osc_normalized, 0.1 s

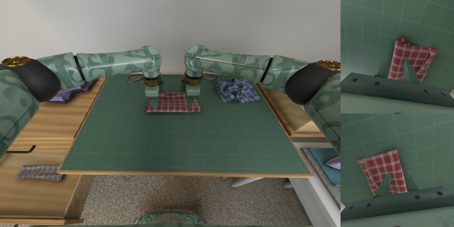R 576 -83 860, 1 1 -100, -100 1 -1, 37. L 573 68 858, 1 0 -100, 100 -1 1, 37. Base. Head 0 52. Camera 178 0 1282, 62 0 -78, 0 -100 0

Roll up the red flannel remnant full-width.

[-0.002, 0.004, -0.032, 0.000, 0.000, 0.000, 0.33, -0.002, 0.000, -0.031, 0.000, 0.000, 0.000, 0.33, 0.000, 0.000, 0.000, 0.000, 0.000]
